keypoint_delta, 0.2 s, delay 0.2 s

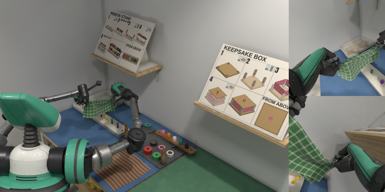R -182 932 1778, -26 71 65, -51 -67 53, 0, tips 16 42 123, 21 53 126, 4 52 124, -13 47 122, -28 49 110. L -332 924 1645, 16 92 35, 59 19 -79, 0, tips 15 -45 122, 23 -58 126, 3 -55 125, -13 -50 122, -28 -52 109. Base. Camera 1165, 0 47 88, 100 -1 0

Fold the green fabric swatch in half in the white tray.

R500501501500500500500500500t501513495i499489496m500497499r500500500l500500500 L500501501500500500500500500t504476487i496518492m501509496r500500500l500500500 B561509500
